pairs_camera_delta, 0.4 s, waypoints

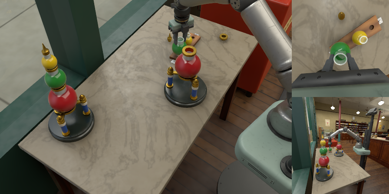R 166 -276 1499, 3 64 77, 89 -36 27, 38. Base. Camera 1085, -3 -64 -77

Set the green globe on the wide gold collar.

position x=-2 y=-39 z=-70 rotation rx=+0.2 ry=-0.1 rz=+0.0 grip=-10 | base forward=+0 left=+0 turn_left=+0.0
